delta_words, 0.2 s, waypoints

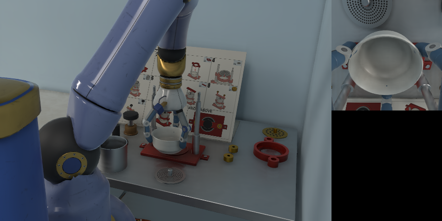R 22 438 908, 0 100 -1, -65 1 76, 90, tips 0 -55 147, 45 26 147, -45 26 147. Base. Camera 510, 1 37 93, 100 -3 0

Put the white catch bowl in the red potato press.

R right 13 down 13 away 37 tipaway 0 close 15t500512499i484491498m517491498 B500500500
